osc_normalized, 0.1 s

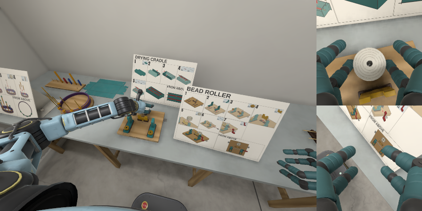R 331 -373 195, 47 57 -67, 77 -64 -1, 38, tips 18 -27 131, 19 27 131, -19 27 131, -19 -27 131. L 570 190 82, 69 -18 -70, -25 -97 0, 68, tips 19 42 131, 19 -42 131, -19 -32 135, -19 33 135. Base. Camera 130 16 596, 66 14 -74, 21 -98 0

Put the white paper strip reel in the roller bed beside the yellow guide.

[0.000, 0.000, 0.000, 0.000, 0.000, 0.000, 0.32, 0.000, 0.000, 0.000, 0.000, 0.000, 0.000, 0.000, 0.000, 0.000, 0.000, 0.000, 0.000, -0.001, 0.005, -0.032, 0.000, 0.000, 0.000, -0.22, 0.000, 0.000, 0.000, 0.000, 0.000, 0.000, 0.000, 0.000, 0.000, 0.000, 0.000, 0.000, 0.000, 0.000, 0.000]
